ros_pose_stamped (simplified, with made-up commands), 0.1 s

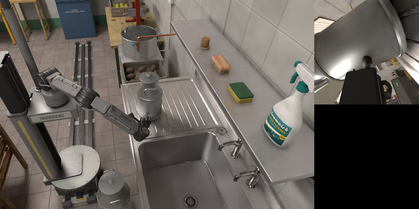R 611 -201 977, 36 93 -10, -28 0 -96, 0. Camera 429 -1205 1992, 17 71 -68, 98 -22 2
pose: {position: {x: 0.6108, y: -0.2014, z: 0.9765}, orientation: {x: -0.706, y: 0.231, z: -0.035, w: 0.669}}
gripper: {position: 0.0000}

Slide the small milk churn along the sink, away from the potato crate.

pose: {position: {x: 0.6027, y: -0.2208, z: 0.9774}, orientation: {x: -0.706, y: 0.232, z: -0.035, w: 0.668}}
